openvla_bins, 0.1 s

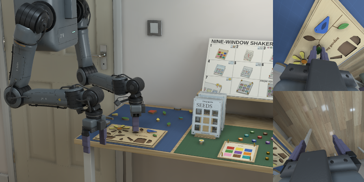R -169 222 1696, 1 96 26, -55 22 -81, 94. L -4 176 1986, 0 96 26, 6 26 -96, 17. Base. Camera 720, 0 -97 -26

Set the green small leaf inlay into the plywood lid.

128 128 128 128 128 128 255 128 130 128 128 126 128 0 128 128 128
